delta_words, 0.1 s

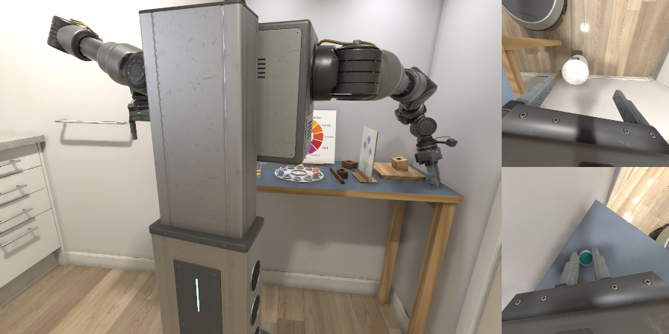R 711 327 938, 23 93 -28, -77 0 -64, 25. L -446 196 1096, 0 100 0, -95 0 32, 110. Base. Camera 1170, 0 28 96, 100 0 0

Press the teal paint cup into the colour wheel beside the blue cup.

R left 4 up 11 away 1 close 11 L right 0 B500500500
